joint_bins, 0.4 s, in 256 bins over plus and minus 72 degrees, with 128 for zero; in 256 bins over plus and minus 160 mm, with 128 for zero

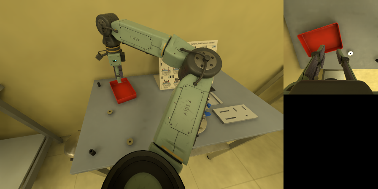R joints 35 114 -76 95 -64 101 -36, 686 143 1003, -1 0 -100, -98 -20 1, 35. Torso joints 597. Base. Head 2 45. Camera 237 2 1328, 70 2 -71, 3 -100 0

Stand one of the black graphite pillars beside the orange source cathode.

101 125 115 105 121 125 127 74 128 128 128 128 128 128
